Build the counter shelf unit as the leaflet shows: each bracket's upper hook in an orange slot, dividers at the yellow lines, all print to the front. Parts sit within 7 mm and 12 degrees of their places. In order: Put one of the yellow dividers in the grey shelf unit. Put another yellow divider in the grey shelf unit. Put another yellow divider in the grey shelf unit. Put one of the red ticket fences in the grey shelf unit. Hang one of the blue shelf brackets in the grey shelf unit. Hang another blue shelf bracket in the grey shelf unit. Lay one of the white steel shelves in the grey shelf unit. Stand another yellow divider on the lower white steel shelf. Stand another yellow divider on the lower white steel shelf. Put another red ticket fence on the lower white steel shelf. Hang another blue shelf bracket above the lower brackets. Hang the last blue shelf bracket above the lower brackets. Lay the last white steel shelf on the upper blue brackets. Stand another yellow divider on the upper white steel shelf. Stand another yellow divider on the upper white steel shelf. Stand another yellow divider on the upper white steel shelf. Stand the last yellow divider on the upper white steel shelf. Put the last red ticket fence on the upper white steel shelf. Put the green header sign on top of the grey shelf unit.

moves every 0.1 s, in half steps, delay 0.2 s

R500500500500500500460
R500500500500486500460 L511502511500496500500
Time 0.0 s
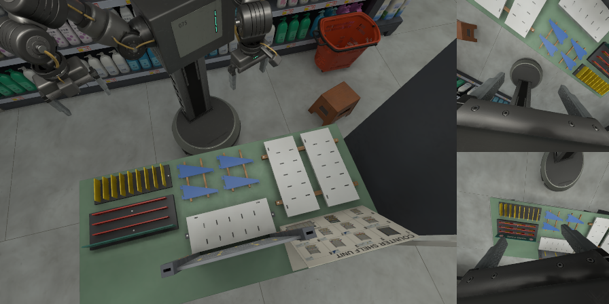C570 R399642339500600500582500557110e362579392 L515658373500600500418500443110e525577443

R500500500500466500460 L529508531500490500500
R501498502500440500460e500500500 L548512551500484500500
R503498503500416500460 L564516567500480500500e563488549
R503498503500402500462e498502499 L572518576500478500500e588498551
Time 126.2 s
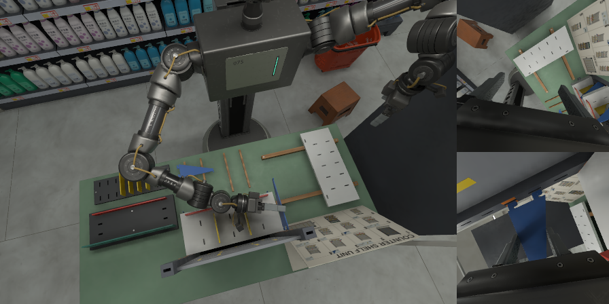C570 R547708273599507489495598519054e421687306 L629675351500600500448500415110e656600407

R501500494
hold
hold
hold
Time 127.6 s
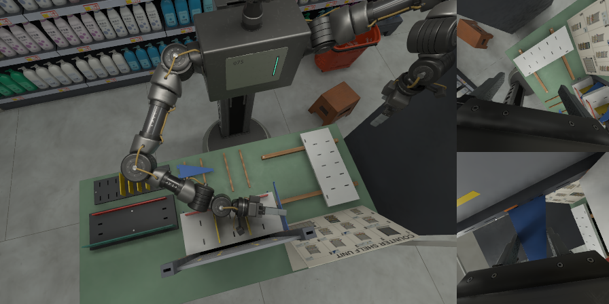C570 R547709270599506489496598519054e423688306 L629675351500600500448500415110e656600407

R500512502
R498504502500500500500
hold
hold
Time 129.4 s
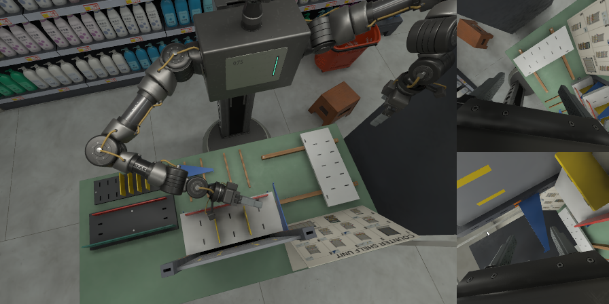C570 R520701278592530475479592532070e396668316 L629675351500600500448500415110e656600407

R428484524517518530500
R430490522517518530500e480436520
R435500517519520528500
R439508515519520528500
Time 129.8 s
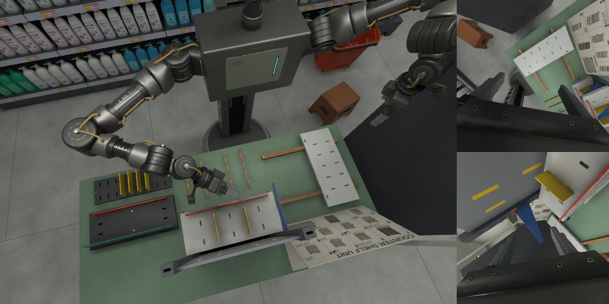C570 R505697283580551468466582546070e389656322 L629675351500600500448500415110e656600407

R441522510519520530510
R444534506519518528500
R448546506521520528500
R452560505521520528500
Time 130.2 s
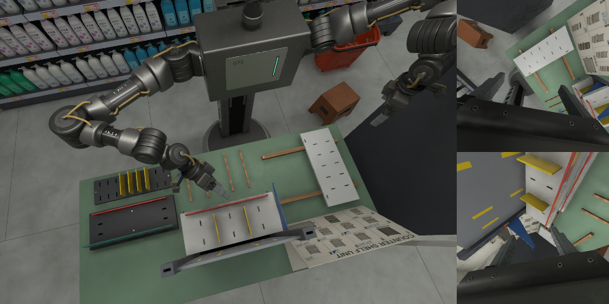C570 R492700286563569465459568561075e388648323 L629675351500600500448500415110e656600407

R457570509521520528500
R457582513521522528500e531496471
R460586520519522528500e539500466
R461588528517522528500e542508463
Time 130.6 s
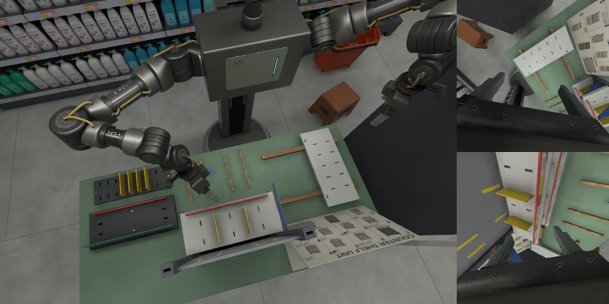C570 R482713288543585469458549576080e393647319 L629675351500600500448500415110e656600407

R460588536517522528500e546514463
R458586545515522529500
R457580551513522529500
R458576557513522529500e566514459
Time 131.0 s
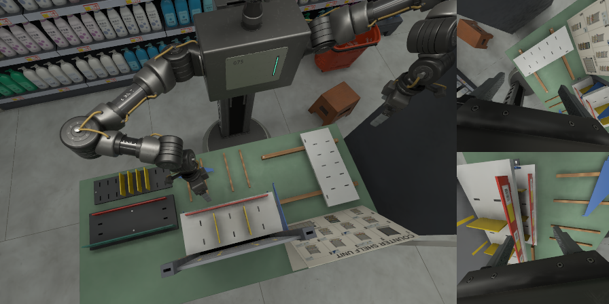C570 R474732294521595475463531588080e402650311 L629675351500600500448500415110e656600407

R458574563511524529500e574512458
R457574567511524529500e580518457
R455574571511522529500e590524460
R454572573511522529500e591534464
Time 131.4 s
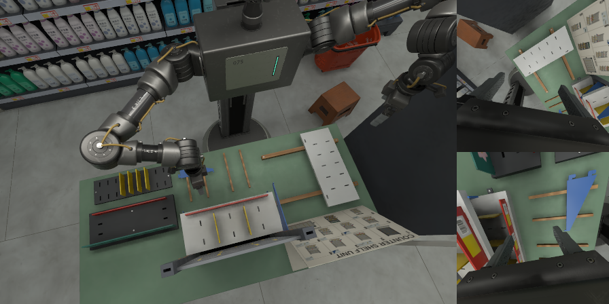C570 R465748307498598482474517595080e416654303 L629675351500600500448500415110e656600407

R455572573511522529500
R461566569511522527500
R466562560508518521500
R476546541505510513500
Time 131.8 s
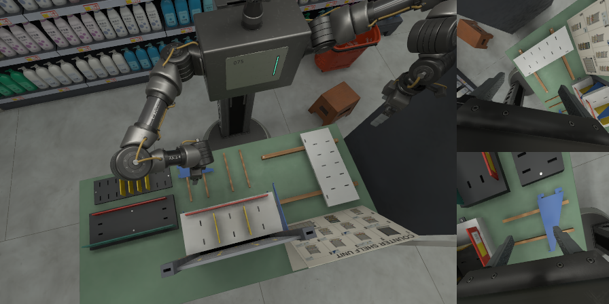C570 R456763322475597492487505599080e434665297 L629675351500600500448500415110e657600407

R486530524503506508500
R495514509
hold
hold
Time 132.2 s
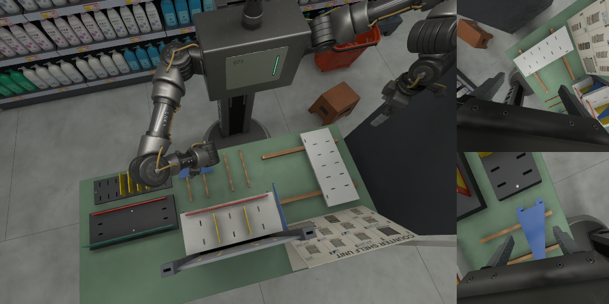C570 R451772329466594498495501600080e438673298 L629675351500600500448500415110e657600407

R500516500
R500532500502500502500
R500540500
R502540500
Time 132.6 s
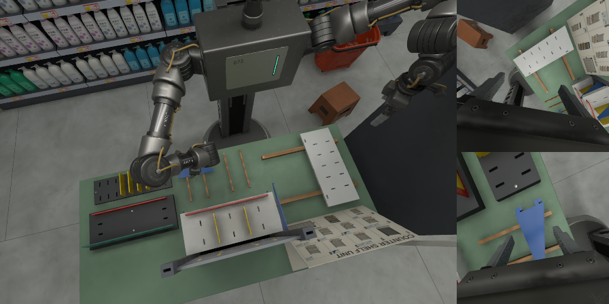C570 R451774329466594498495500600080e438676298 L629675351500600500448500415110e657600407

R502534500
R500528500
R500516500
hold
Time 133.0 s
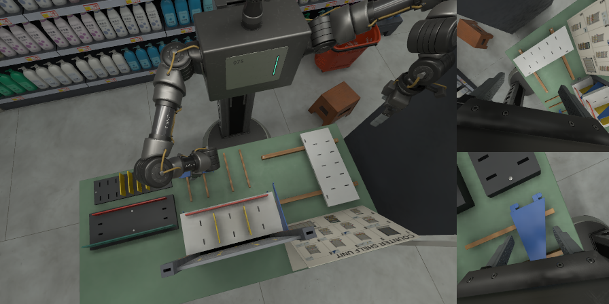C570 R451782329465594499495499600080e438682300 L629675351500600500448500415110e657600407

hold
R500500502500498500460
R500500500500498500460
R500500500500500500460
R500500500500500500460
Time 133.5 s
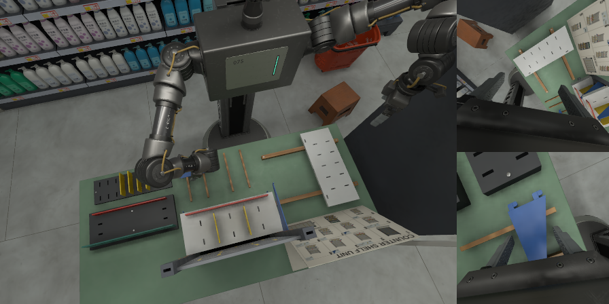C570 R451784329465594498494499600080e438682300 L629675351500600500448500415110e657600407

R500500500500500500460
R500500500500500500490
R500500500500500500490
R500500500500500500490
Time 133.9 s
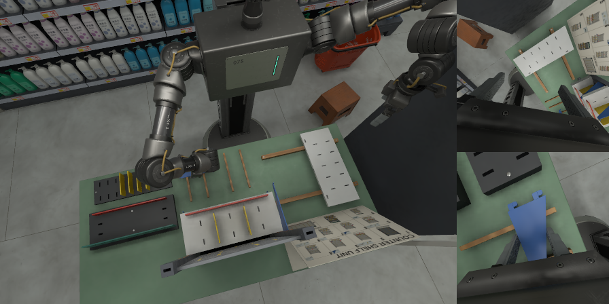C570 R451784329465594498494499600054e438682300 L629675351500600500448500415110e657600407

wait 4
R500472496500500498500e501472492
R501442488497498494500
R500422466495490487500
R500416446490484479500
R499422434487480473500
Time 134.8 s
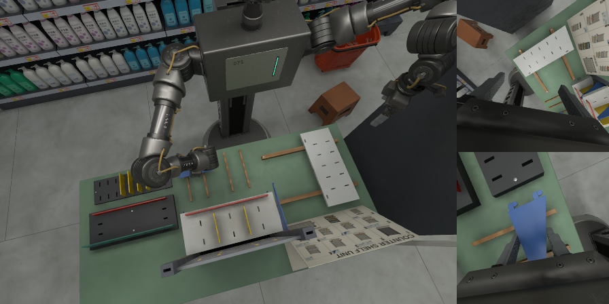C570 R451774326470595496491502600054e434673298 L629675351500600500448500415110e656600407

R499430430485478471500
R497438430485478471500
R499444436485478471500
R500446440485478469500e367492595
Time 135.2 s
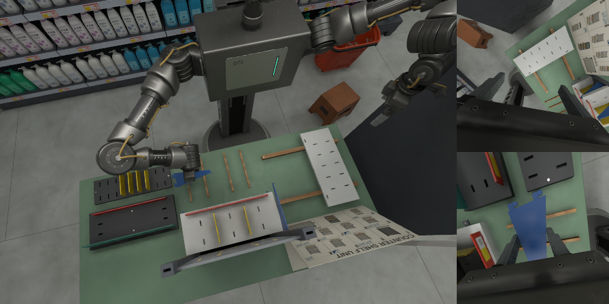C570 R451759312491598483477514596054e409658307 L629675351500600500448500415110e656600407

R498446444485478469500e378504601
R493448450483478472500e396506602
R495448454483478470500e412504600
R494450462483478470500e426504598
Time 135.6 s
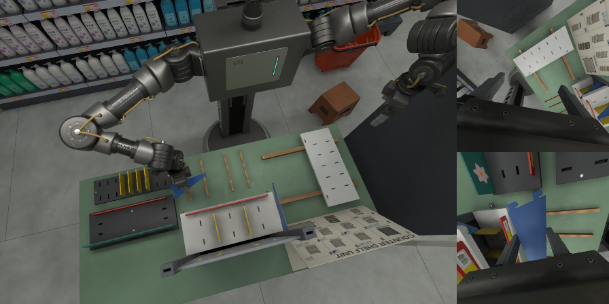C570 R451748300515595473467530589054e384657327 L629675351500600500448500415110e656600407

R495450470481478470500e438508595 Le498504502
R494452481481478472500e446510594
R493454487481480472500e457510587
R491458493481480472500
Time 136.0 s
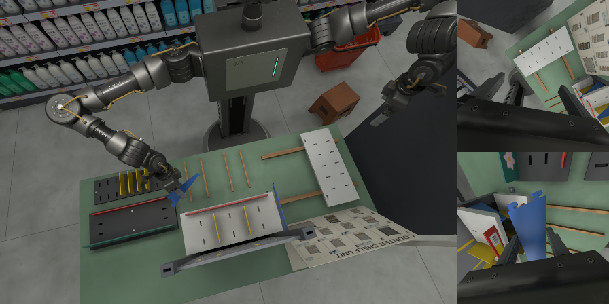C570 R450737293539585466462549579054e371659346 L629675351500600500448500415110e656600407

R494460497481478472500
R496462496481478472500
R499462494481480472500
R501464490481480472500
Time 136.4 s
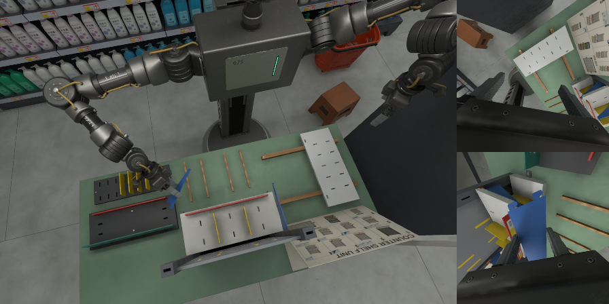C570 R448729292561570463463567565054e365660361 L629675351500600500448500415110e656600407

R502466484481478472500
R505468475483478472500
R509468469483478472500
R512470464483478472500
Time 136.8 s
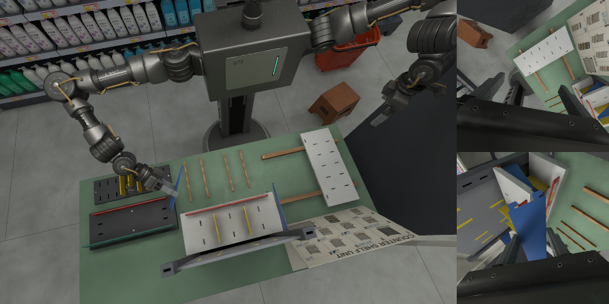C570 R449722289579551465469581549054e364661364 L629675351500600500448500415110e656600407

R514470460483478474500
R515468454483478474500
R517468448483478472500
R518470438483478472500
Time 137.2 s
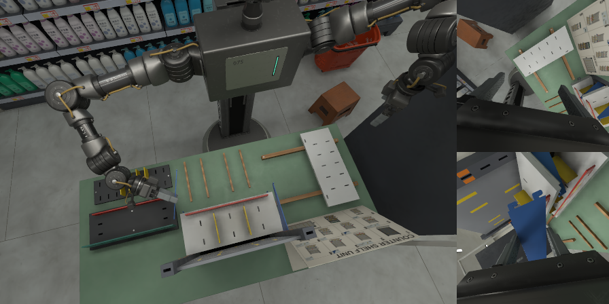C570 R451715280592530475479592534054e368662354 L629675351500600500448500415110e656600407

R520472427483478474500e552526406
R524478419486482479500
R523482417490488485500
R519490434
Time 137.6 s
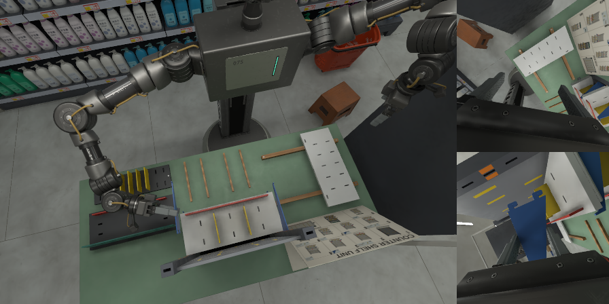C570 R455710266599511488492597521054e378667336 L629675351500600500448500415110e656600407

R513496454500500496500
R506498479500502498500
R501498494
hold
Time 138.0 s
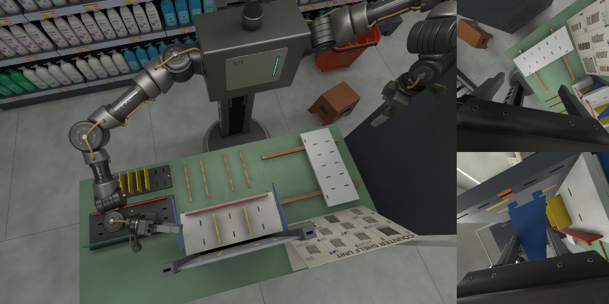C570 R458709255599507490495598519054e385673327 L629675351500600500448500415110e656600407

hold
R504498496
R505498489498500500500
R507498487
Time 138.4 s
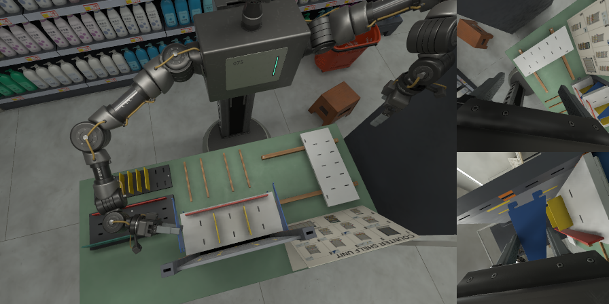C570 R458709255599507489495598519054e386673327 L629675351500600500448500415110e656600407

R505498489
R501498492
R500498496
R502498496
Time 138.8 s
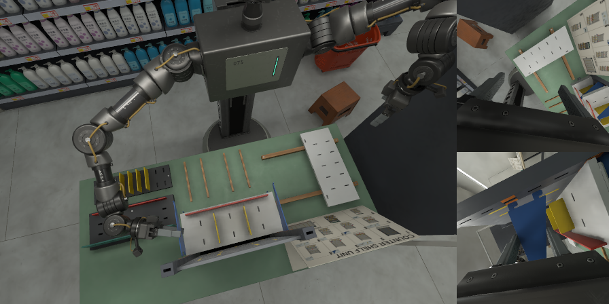C570 R459708252599507489495598518054e387674326 L629675351500600500448500415110e656600407

hold
R502500498
R502500498
R502498496
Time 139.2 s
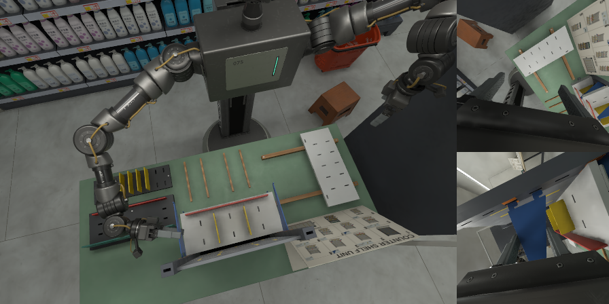C570 R459709252599507489495598518054e388674325 L629675351500600500448500415110e656600407

R501498494
hold
hold
hold
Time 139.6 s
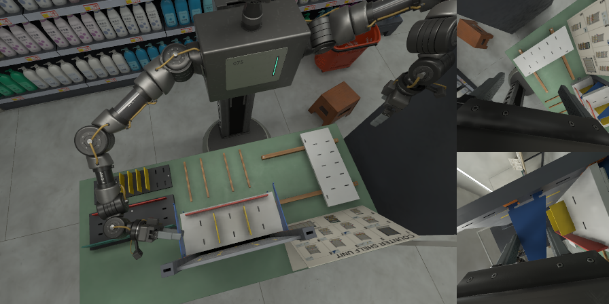C570 R460708250599507489495598518054e389675324 L629675351500600500448500415110e656600407

hold
hold
R500498502
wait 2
R500498496500500498500
R501500492
R503502490
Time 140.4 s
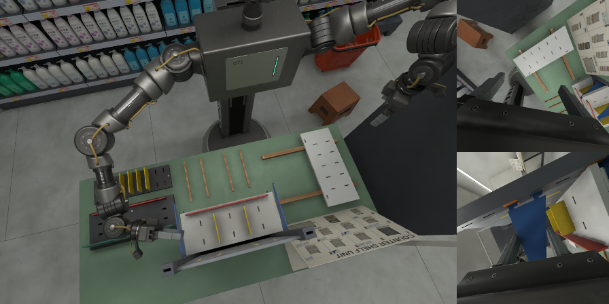C570 R459708251599507489495598518054e389675324 L629675351500600500448500415110e656600407

R503502492
R502504496
R500508500
R500512500
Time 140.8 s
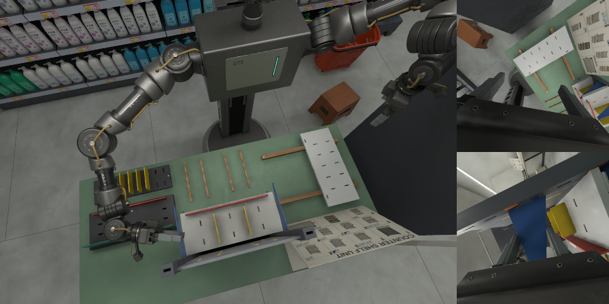C570 R460709249599506489496598518054e390676323 L629675351500600500448500415110e656600407

R500516500498500500500
hold
R498504502
hold
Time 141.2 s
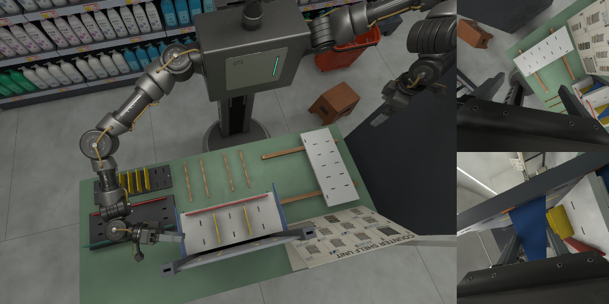C570 R460712248599506489496598517054e391679323 L629675351500600500448500415110e656600407

hold
R500500502502500500516
hold
hold
hold
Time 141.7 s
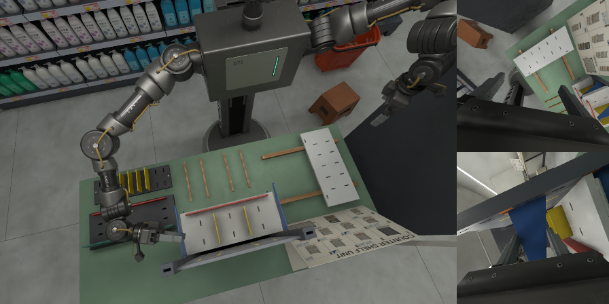C570 R460712249599506489496598517061e391679323 L629675351500600500448500415110e656600407

R484496502
R458490506
R434490521498500500500
R418492543498498498500
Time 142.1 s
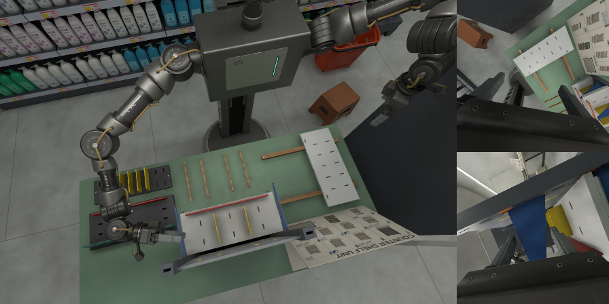C570 R458711249599506489496598518070e390678324 L629675351500600500448500415110e656600407

R427502566496496498500
R447516588496494498500
R479528601494492501500
R505536606494492501500
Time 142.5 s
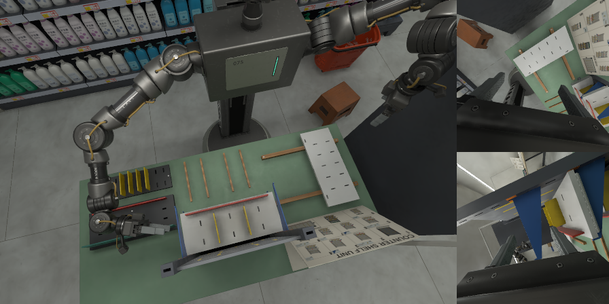C570 R443711259599505490496599515070e380677335 L629675351500600500448500415110e656600407

R529538602494492501500
R546540596494492503500e480472524
R560540588494492503500e489476511
R571538581494492505500
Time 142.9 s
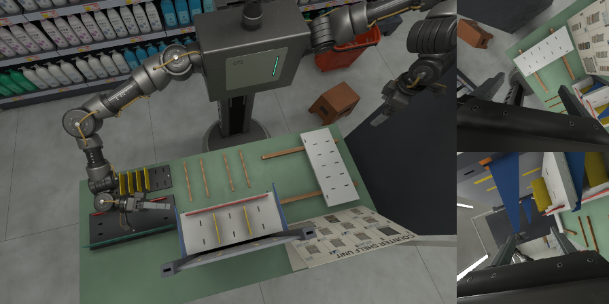C570 R445718280600505495495599511070e374672343 L629675351500600500448500415110e656600407

R580538574496494504500
R588536569496494504500
R591534563497494506532
R592532557497494506500
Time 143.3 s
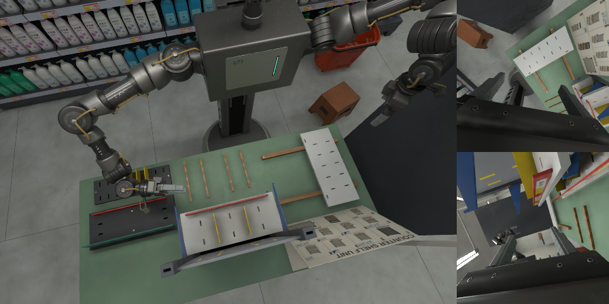C570 R460726297600508499493599507070e374670343 L629675351500600500448500415110e656600407

R594532552497494506500
R598530550497494506500
R600528548497494506500
R599528546497494506500
